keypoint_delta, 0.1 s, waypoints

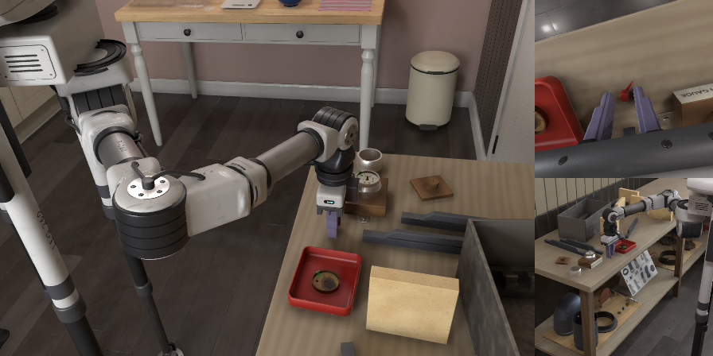R 84 669 733, 0 100 0, 25 0 97, 26. Base. Camera 1489, -4 59 80, 100 7 0

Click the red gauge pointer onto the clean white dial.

R500501500506500525493500475 B500500500
